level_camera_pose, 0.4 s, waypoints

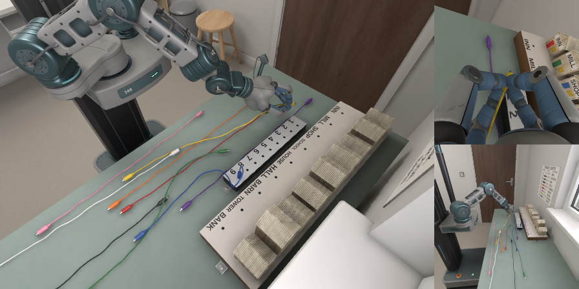R 194 584 594, 82 55 15, 10 11 -99, 5, tips 0 -11 154, 9 0 153, 0 13 154, -14 0 156. Camera 1404, -4 80 60, 100 5 0
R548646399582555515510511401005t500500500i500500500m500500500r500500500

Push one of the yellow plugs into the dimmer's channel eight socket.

R546643399573564523521511403000t500514492i478500485m500474483r530500480
